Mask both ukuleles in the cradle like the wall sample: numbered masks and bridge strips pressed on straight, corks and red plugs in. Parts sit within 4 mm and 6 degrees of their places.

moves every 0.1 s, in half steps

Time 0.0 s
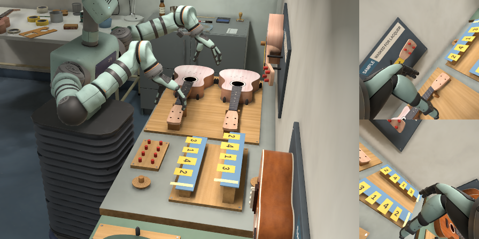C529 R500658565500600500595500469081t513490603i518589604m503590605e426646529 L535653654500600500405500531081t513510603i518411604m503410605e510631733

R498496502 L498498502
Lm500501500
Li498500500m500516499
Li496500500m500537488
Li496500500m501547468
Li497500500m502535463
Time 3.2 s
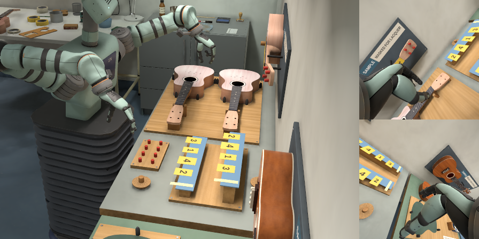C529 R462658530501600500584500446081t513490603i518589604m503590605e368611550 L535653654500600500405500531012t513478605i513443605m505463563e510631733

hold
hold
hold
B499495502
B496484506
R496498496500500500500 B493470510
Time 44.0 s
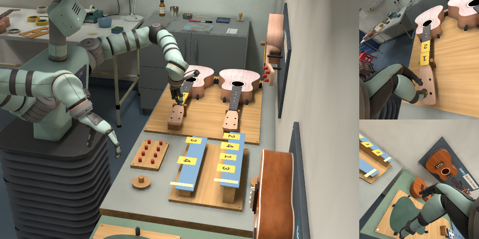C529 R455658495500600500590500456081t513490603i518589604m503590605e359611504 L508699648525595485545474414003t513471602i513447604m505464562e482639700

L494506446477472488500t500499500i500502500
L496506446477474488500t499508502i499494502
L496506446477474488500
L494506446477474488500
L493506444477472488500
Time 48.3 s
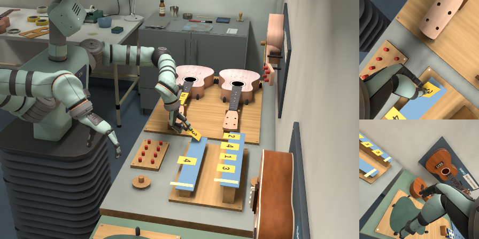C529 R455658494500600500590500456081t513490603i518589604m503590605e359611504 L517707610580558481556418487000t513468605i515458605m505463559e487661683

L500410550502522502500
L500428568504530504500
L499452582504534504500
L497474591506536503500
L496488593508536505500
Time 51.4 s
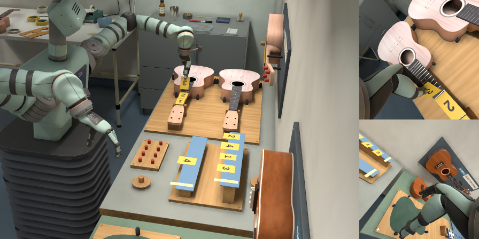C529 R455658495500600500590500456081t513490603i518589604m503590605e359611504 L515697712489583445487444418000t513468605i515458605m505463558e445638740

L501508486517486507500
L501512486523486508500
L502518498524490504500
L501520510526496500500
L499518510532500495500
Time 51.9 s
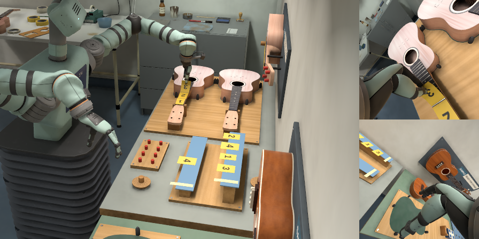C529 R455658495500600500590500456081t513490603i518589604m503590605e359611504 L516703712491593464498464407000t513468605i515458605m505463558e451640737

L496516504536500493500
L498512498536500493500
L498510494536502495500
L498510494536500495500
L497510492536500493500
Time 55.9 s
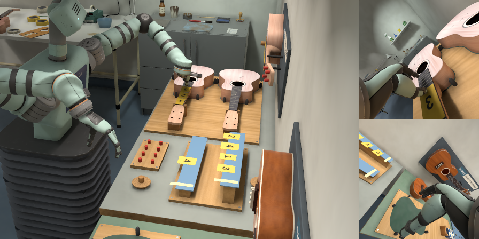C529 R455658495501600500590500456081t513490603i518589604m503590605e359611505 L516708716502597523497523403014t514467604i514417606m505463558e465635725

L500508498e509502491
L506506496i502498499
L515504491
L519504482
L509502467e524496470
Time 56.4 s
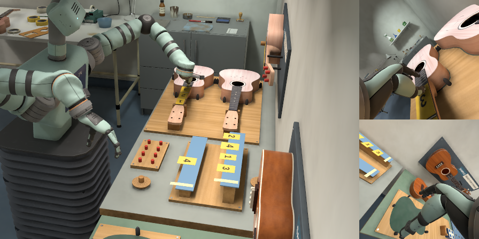C529 R455658495500600500590500456081t513490603i518589604m503590605e359611504 L519709713502597523497523403009t513462603i517418606m505463558e468635722

L497502458i500496499e523492468
L490500457
L489500463
L478500476i500499500
L471498490
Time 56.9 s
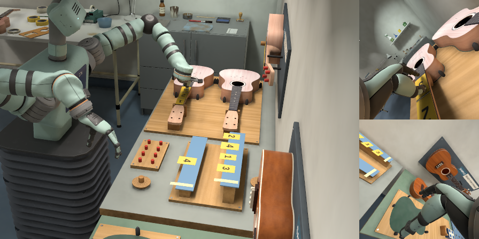C529 R455658495500600500590500456081t513490603i518589604m503590605e359611504 L516709703502597523496523403010t516462603i517415605m505463558e471633717

L476490506
L484482521
L488486549
L490496569i501500500
L493508557
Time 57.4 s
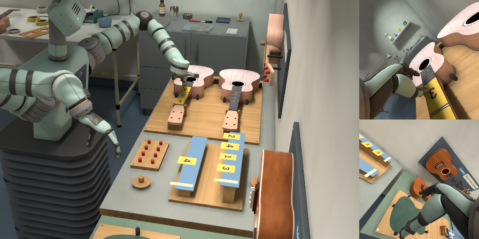C529 R455658495500600500590500456081t513490603i518589604m503590605e359611504 L512707714502597523496523403015t514467604i517415606m505463558e465632724

L496516528
L498510502
L497506488
L496504470
L492502454
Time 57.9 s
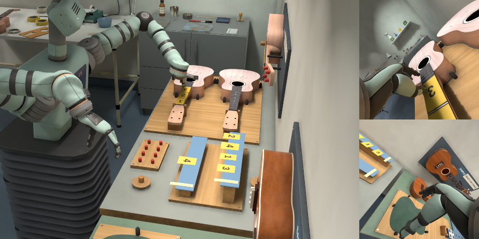C529 R455658495500600500590500456081t513490603i518589604m503590605e359611504 L512709712502597523496523403009t515461602i518415606m505463558e465633724

L490500449
L490498453
L494486470
L499472486
L503450484
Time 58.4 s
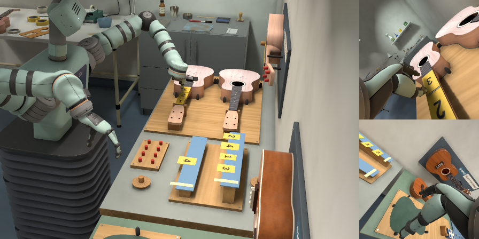C529 R455658495500600500590500456081t513490603i518589604m503590605e359611504 L511705703502597523496523403015t514467604i518415606m505463558e468631719

L504436476
L504446476
L505464482
L501482490
L500494498
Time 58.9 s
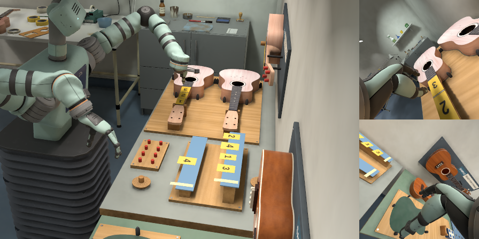C529 R455658495500600500590500456081t513490603i518589604m503590605e359611504 L512695698502597523496523403015t514467604i518415606m505463558e468624716

hold
hold
L499498490498496500500t499510500i495503500m500500504
L502498474494492498500t499511500i495509500
L508500451488486495500i496512500e522502470
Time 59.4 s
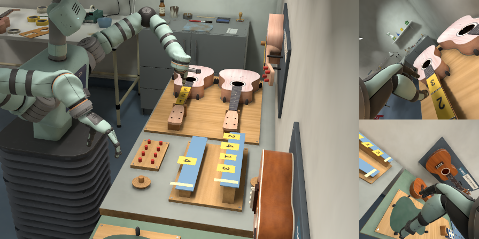C529 R455658495500600500590500456081t513490603i518589604m503590605e359611504 L513695694502598520501520402020t513475605i513421606m505464562e469625714

L513502433481480493500i499511500e529506460
L517502416479476494500i500510500e533516457
L517502410477474494500t500501500i500510500e535528457
L517502410475472494500i500510499
L517502412475472494500i500505500
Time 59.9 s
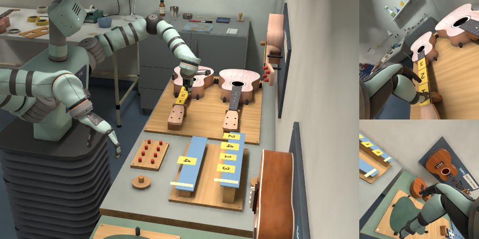C529 R455658495500600500590500456081t513490603i518589604m503590605e359611505 L518697670505600501525499403015t513478604i513438605m505463562e478629703

L515502410475472492500t501491498i501508499m500500499
L515504410475474492500t500501500i500502500m500500501
L517504410477474492500t500498499i500504499m500500501
L515504410477472492500t501488496i501515496m500500498
L509504409477472492500t499503500i499501500m500500499
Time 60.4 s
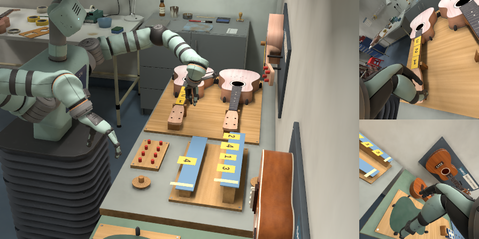C529 R455658495500600500590500456081t513490603i518589604m503590605e359611505 L522698646513598484547480414006t513473603i514445604m505463562e484638690

L499504412477474490500t500497500i500504500
L485504413479474486500t499509502i499493502m500500501
L471504414480472482500e510546473
L461506415482472479500e508548473
L459506415484474479500e505544467
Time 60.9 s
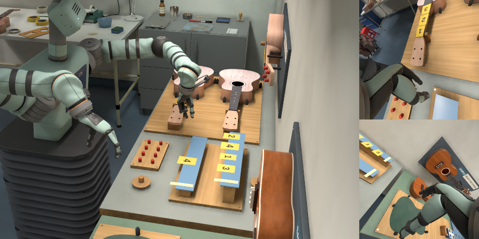C529 R455658495500600500590500456081t513490603i518589604m503590605e359611505 L518700621532591472562458434012t512478604i513443605m505463562e487648681

L459506413484474481500
L457506413484472481500
L457506415484472481500
L457506415484474481500
L457506413484474481500
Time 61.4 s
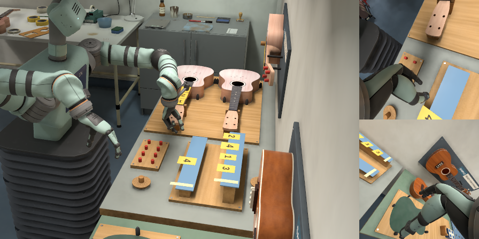C529 R455658494500600500590500456081t513490603i518589604m503590605e359611505 L506702594557578472566437460013t512478604i513443605m505463562e487658668

L459508415484472481500
L468522424484472479500e487518437
L479538436486474479500e485510443
L494552450490476481500e486512449
L505562465493478483500e486512457
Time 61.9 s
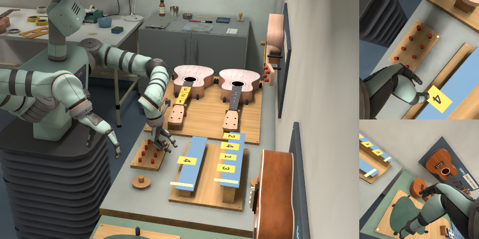C529 R455658494500600500590500456081t513490603i518589604m503590605e359611505 L501712576576563481560422484013t512478604i513443605m505463562e483662651

L508550479495484486500e487510467
L505530490497490490500e490500479
L502514498e495498488
hold
hold
hold
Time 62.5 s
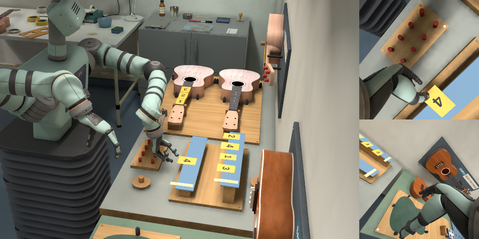C529 R455658495500600500590500456081t513490603i518589604m503590605e359611504 L502718573580558485557418489013t512478604i513443605m505463562e481663646

L504500502t500495500i500505500
L512500499e500494494
L520500498i500505500e499488490
L526500498t500497500i500505500e497494490
L524500498t500497500i500505500
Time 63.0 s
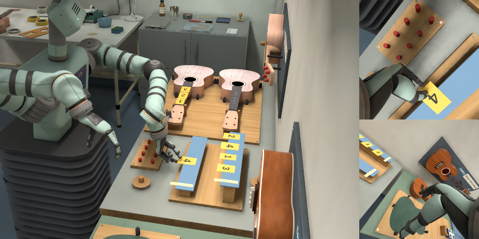C529 R455658494500600500590500456081t513490603i518589604m503590605e359611505 L507719572580558485557418489005t513474604i513448606m505463562e481661645

L516498501t500497500i501506500
L506496502t500497500i501506500
L502496502t500497500i501506499
Lt500496500
hold
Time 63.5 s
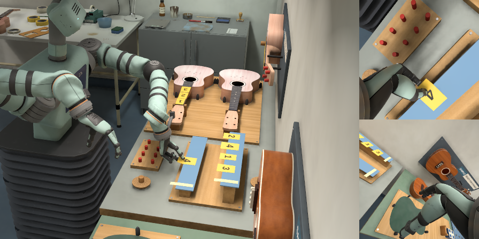C529 R455658495500600500590500456081t513490603i518589604m503590605e359611505 L509719572580558485557418489000t513470604i514456605m505463562e481662644

hold
L498496502t500498499i500502499m500500499
L500486502m500500498
L500472504t500498499i500503499
L501452510500502500500m500500498
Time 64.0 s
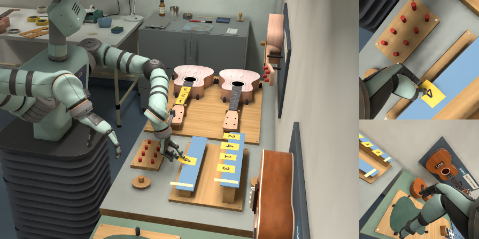C529 R455658494500600500590500456081t513490603i518589604m503590605e359611505 L510717572580558485557418489000t513468604i514457605m505463560e481660644

L503434518500506500500m500500498
L505418532500514500500i500502500
L506410550500520500500
L512426573500526502500
L517448591502528504500t501497500i501503499
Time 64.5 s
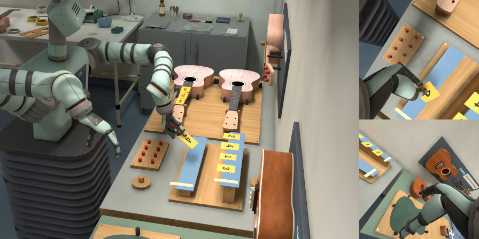C529 R455658494500600500590500456081t513490603i518589604m503590605e359611505 L512697582577558473555419481000t513468604i514457605m505463559e486647659

L520470603504528506500
L523488608504530506500
L525496610504530506500t500497499i500503499
L525498610506528505500e486506601
L523498608507528507500e480508596
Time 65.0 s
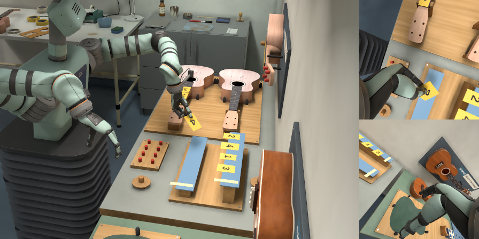C529 R455658495500600500590500456081t513490603i518589604m503590605e359611505 L518693610564563455551422463000t513467604i514457605m505463559e485644689

L523498608505528508500
L525496608504528506500i501504499
L523496608504528506500
L521496609506528505500
L517496607506528503500
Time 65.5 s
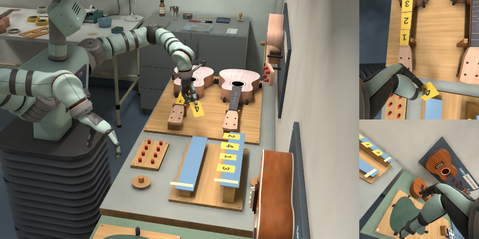C529 R455658495500600500590500456081t513490603i518589604m503590605e359611505 L524693639546568443543427447000t513468604i515458605m505463559e476643712

L509498608506528503500
L499496608506530503500
L491496607506530503500
L487496605508528501500
L487496605508528501500
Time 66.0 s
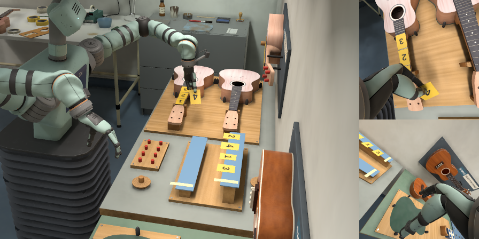C529 R455658495500600500590500456081t513490603i518589604m503590605e359611505 L524693666529572437530431434000t513468604i515458605m505463559e463639728

L485496606508530501500
L485498606508530501500
L485498606508528501500
L487496605508528501500
L486496603508530503500
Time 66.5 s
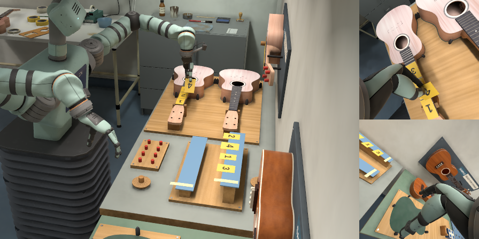C529 R455658495500600500590500456081t513490603i518589604m503590605e359611504 L520693698509577437509436423000t513468604i515458605m505463559e449636737

L484496604508530503500
L486498601508528501500
L492506593508526499500
L499512582506524500500t502497500i500503499
L503514558504518500500
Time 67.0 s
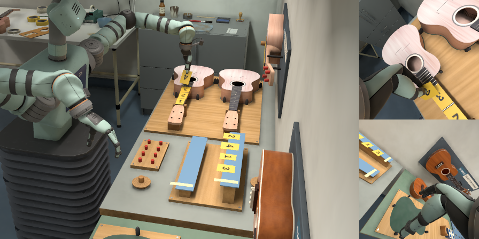C529 R455658495500600500590500456081t513490603i518589604m503590605e359611504 L517695724493581442490441420000t513468604i514458605m505463559e444636740

L505512532504510500500
L503504512
hold
hold
L496496500
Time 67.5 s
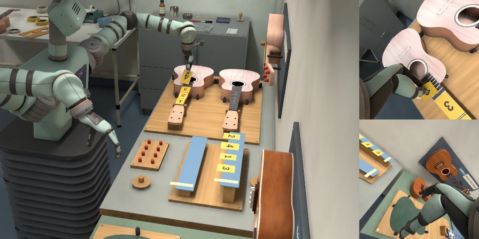C529 R455658495500600500590500456081t513490603i518589604m503590605e359611504 L518697729490582443486442419000t513468605i514458605m505463559e444636740

hold
L498498498500498498500
L498500494502492496500
L495502490503484492500
L495502486505476488500
